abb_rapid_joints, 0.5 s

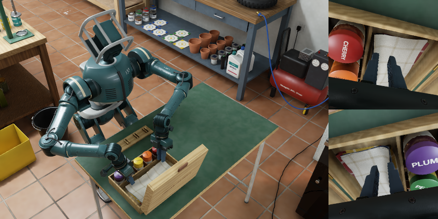R joints 75 55 -73 95 -96 79 -51, 525 -261 64, 20 21 -96, -98 3 -20, 18. L joints 93 8 -98 78 -92 69 -17, 522 -63 66, 20 -21 -96, 98 5 19, 18. Torso joints 266. Base. Camera 1342 -797 1333, -56 51 -65, 68 73 0
T_ROB_R: MoveAbsJ [74.8,55.5,-72.5,95.4,-95.7,79.1,-51.5], vmax, fine, tool0;
T_ROB_R: g_MoveTo 18.0;
T_ROB_L: MoveAbsJ [93.2,8.0,-97.5,78.3,-92.5,68.7,-16.7], vmax, fine, tool0;
T_ROB_L: g_MoveTo 17.9;
Set_torso [266.3];
Set_base [0.0,0.0,0.0];

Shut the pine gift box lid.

T_ROB_R: MoveAbsJ [80.4,52.7,-70.5,91.0,-91.6,87.2,-52.9], vmax, fine, tool0;
T_ROB_L: MoveAbsJ [96.8,7.3,-93.6,74.4,-86.8,74.4,-20.5], vmax, fine, tool0;
Set_base [0.0,0.2,0.0];
